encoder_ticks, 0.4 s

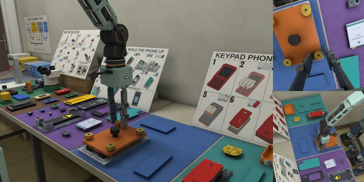R joints -21 38 -14 107 15 37 -3, 501 77 61, 0 0 -100, -1 100 0, 39. Torso joints 327. Base. Camera 11 -464 366, 71 65 -27, 67 -74 -3
1814,2482,1886,3266,2216,2465,2011,39,327,0,0,2048

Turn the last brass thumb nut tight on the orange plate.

1791,2485,1856,3266,2246,2470,2082,0,326,0,0,2048
